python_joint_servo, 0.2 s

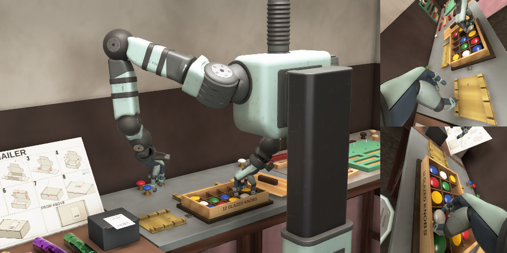R joints 80 23 32 130 -10 59 -84, 264 -53 821, -4 -5 -100, 70 71 -6, 19, tips 12 18 104, 12 62 105, 5 37 57, -8 34 51. L joints 123 33 -26 131 -43 9 -102, 323 262 911, 0 1 -100, -61 79 1, 23, tips 12 -14 104, 12 -64 105, 5 -36 62, -8 -34 55. Torso joints 824. Base. Camera -992 1035 1451, 80 -55 -22, -57 -82 -3
right.servo_j([1.399, 0.408, 0.556, 2.265, -0.167, 1.027, -1.464])
right.gripper.move(0.019)
right.move_thumb(0.012, 0.018, 0.104)
right.move_index(0.012, 0.062, 0.105)
right.move_middle(0.005, 0.037, 0.057)
right.move_ring(-0.008, 0.034, 0.051)
left.servo_j([2.153, 0.577, -0.455, 2.292, -0.744, 0.151, -1.779])
left.gripper.move(0.023)
left.move_thumb(0.012, -0.014, 0.104)
left.move_index(0.012, -0.064, 0.105)
left.move_middle(0.005, -0.036, 0.062)
left.move_ring(-0.008, -0.034, 0.055)
torso.move(0.824)
base.move(0.000, 0.000, 0.000)

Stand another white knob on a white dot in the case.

right.servo_j([1.398, 0.407, 0.555, 2.265, -0.169, 1.028, -1.465])
right.move_thumb(0.012, 0.017, 0.104)
right.move_index(0.012, 0.063, 0.105)
right.move_ring(-0.008, 0.034, 0.052)
left.gripper.move(0.029)
left.move_thumb(0.012, -0.011, 0.104)
left.move_index(0.012, -0.068, 0.105)
left.move_middle(0.005, -0.037, 0.062)
